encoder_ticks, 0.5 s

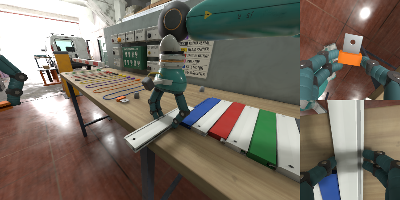R joints 85 37 -70 91 -98 87 -152, 468 -49 876, -2 2 -100, 74 68 0, 42, tips 0 -30 145, 12 29 146, -12 29 146. L joints 71 85 -54 122 -85 89 37, 386 301 965, 0 0 -100, 96 -29 0, 32, tips 0 26 146, 12 -26 146, -12 -20 146. Torso joints 471. Base. Head 0 24. Camera 200 0 1056, 91 0 -41, 0 -100 0
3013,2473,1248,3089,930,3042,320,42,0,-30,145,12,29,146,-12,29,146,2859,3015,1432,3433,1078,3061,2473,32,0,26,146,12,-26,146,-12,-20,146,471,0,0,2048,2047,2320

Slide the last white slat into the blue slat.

3015,2470,1249,3082,936,3046,317,49,0,-35,145,12,33,146,-12,33,146,2859,3015,1432,3433,1078,3061,2473,17,0,19,144,12,-15,143,-12,-20,147,471,0,0,2048,2045,2320
